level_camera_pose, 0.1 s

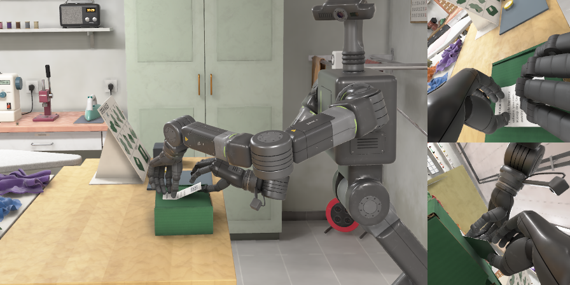R -51 467 1859, -81 44 40, -53 -84 -15, 18, tips 17 29 124, 21 61 125, 4 62 125, -12 61 122, -28 63 109. L -126 488 1856, -2 100 3, 45 4 -89, 26, tips 15 -26 124, 21 -67 126, 4 -68 126, -12 -68 122, -27 -70 109. Base. Camera 581, 0 19 98, 100 1 0
R487617715419544540447416485018t500500500i500500500m500500500r500500500l500500500 L468622714498600503545504411026t500500500i500500500m500500500r500500500l500500500 B500500500

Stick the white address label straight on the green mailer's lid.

R489616715420544540447417485019t497498500 L469626714498600504544504410027t499502501
